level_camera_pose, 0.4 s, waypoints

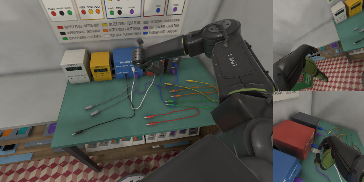R 101 497 576, -7 91 41, 99 1 14, 4, tips 18 33 106, 18 59 108, 7 46 62, -11 43 55, -22 42 50. L -436 316 34, 0 100 0, 49 0 -87, 96, tips 15 12 123, 21 -106 124, 4 -106 125, -13 -107 122, -28 -104 102. Base. Head -29 49. Camera 574, 0 76 65, 100 0 0
R525624394493591541599501514004t500500500i500500500m500500500r500500500l500500500 L391579259500600500549500413096t500500500i500500500m500500500r500500500l500500500 B500500500 E500500

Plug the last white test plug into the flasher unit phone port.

R525624396492592539599503513000t500508496i501490494
